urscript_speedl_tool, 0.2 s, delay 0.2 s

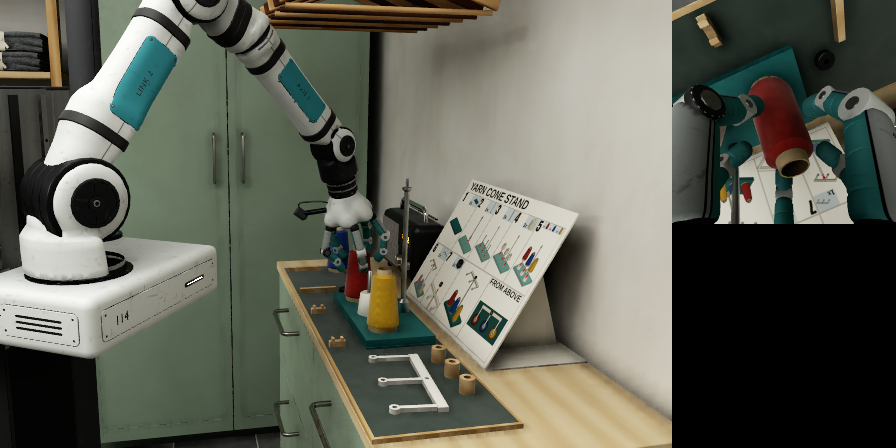R 51 347 1331, 22 95 22, 85 -29 43, 66, tips 0 -41 146, 38 -13 146, 24 33 146, -24 33 146, -38 -12 146. Base. Camera 463, 0 20 98, 100 -1 0

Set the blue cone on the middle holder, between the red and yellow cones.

speedl(in_tool([0.025, 0.049, -0.143, 0.00, 0.00, 0.00]), a=5)
rq_move(148)
set_thumb([0.000, 0.000, 0.000])
set_index([0.000, 0.000, 0.000])
set_middle([0.000, 0.000, 0.000])
set_ring([0.000, 0.000, 0.000])
set_little([0.000, 0.000, 0.000])
set_base([0.000, 0.000, 0.00])
